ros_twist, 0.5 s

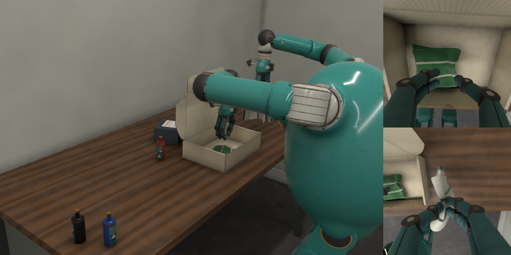R 418 -315 223, 0 0 -100, -3 -100 0, 0, tips 0 -13 146, 12 4 147, -12 3 147. L 441 -65 93, 0 0 -100, -3 -100 0, 26, tips 0 22 145, 12 -21 147, -12 -21 147. Base. Camera -263 1205 704, 52 -76 -38, -82 -58 3

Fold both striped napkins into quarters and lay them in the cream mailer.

right_twist: {linear: {x: 0.025, y: 0.184, z: -0.008}, angular: {x: 0.00, y: 0.00, z: 0.00}}
right_gripper: {position: 0.000}
right_thumb: {thumb_x: 0.000, thumb_y: 0.000, thumb_z: 0.000}
right_index: {index_x: 0.000, index_y: 0.000, index_z: 0.000}
right_middle: {middle_x: 0.000, middle_y: 0.000, middle_z: 0.000}
left_twist: {linear: {x: -0.025, y: 0.221, z: 0.113}, angular: {x: 0.07, y: -0.01, z: 0.07}}
left_gripper: {position: 0.029}
left_thumb: {thumb_x: 0.000, thumb_y: 0.004, thumb_z: 0.000}
left_index: {index_x: 0.000, index_y: -0.005, index_z: 0.000}
left_middle: {middle_x: 0.000, middle_y: -0.004, middle_z: 0.000}
cmd_vel: {linear: {x: 0.000, y: 0.000}, angular: {z: 0.000}}
